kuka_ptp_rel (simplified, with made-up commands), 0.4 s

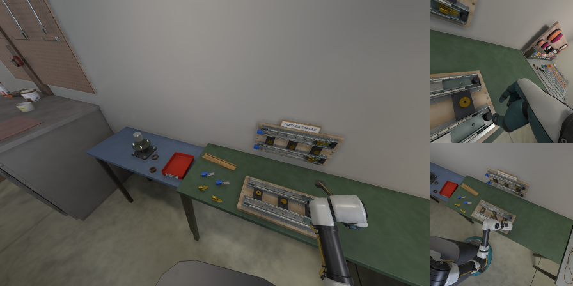R joints 4 19 109 -14 -96 60, 407 -409 89, -1 0 -100, 47 -88 -1, 16, tips 15 25 124, 15 68 125, 6 44 74, -10 40 66, -21 39 60. Torso joints 445. Base. Camera 74 10 698, 75 16 -64, 20 -98 0

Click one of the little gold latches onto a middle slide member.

PTP_REL {A1 0.00, A2 0.08, A3 -0.05, A4 0.10, A5 0.04, A6 0.05}
GRIP(15.7)
SET_base({forward 13.6, left 101.5, turn_left 0.00})
